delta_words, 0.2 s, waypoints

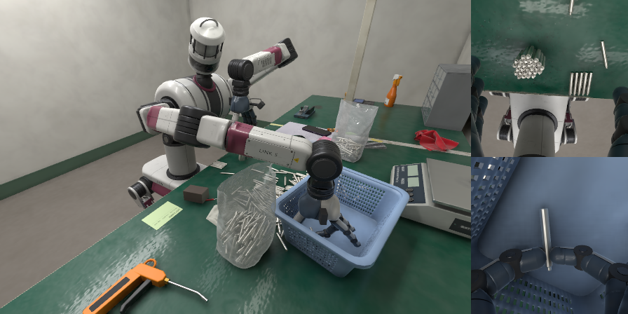R 198 471 404, 6 100 -1, 99 -7 -12, 2, tips 0 -12 129, 23 98 133, 0 8 131, -23 96 135. L 16 341 832, 0 100 0, -56 0 -83, 126, tips 0 76 145, 23 -74 147, 0 -74 147, -23 -74 147. Camera 492, -1 49 87, 100 3 0

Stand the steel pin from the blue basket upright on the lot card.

R up 5 close 2t500501500i500501498m500499499r500502498 L right 0
